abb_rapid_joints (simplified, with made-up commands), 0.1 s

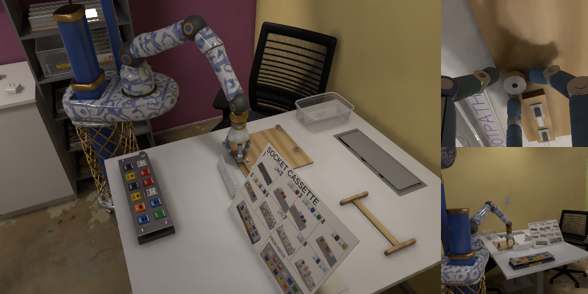R joints 16 58 -20 86 27 41 -26, 518 -265 29, 0 0 -100, 93 -37 0, 40, tips 0 -28 146, 24 14 146, -24 14 146. Torso joints 524. Base. Camera 514 -1331 962, -5 77 -64, 100 5 -2
MoveAbsJ [16.3,58.1,-20.5,85.8,26.8,40.8,-26.5], v10, fine, tool0;
g_MoveTo 40.0;
Set_thumb [0.0,-28.3,146.2];
Set_index [24.2,13.7,146.3];
Set_middle [-24.4,13.7,146.4];
Set_torso [524.5];
Set_base [0.0,0.0,0.0];

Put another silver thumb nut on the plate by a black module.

MoveAbsJ [16.5,58.6,-20.2,85.7,27.0,40.3,-26.6], v40, fine, tool0;
g_MoveTo 40.4;
Set_thumb [0.0,-28.7,146.4];
Set_index [24.1,13.6,146.3];
Set_middle [-24.5,14.1,146.5];
Set_base [0.1,0.1,0.0];
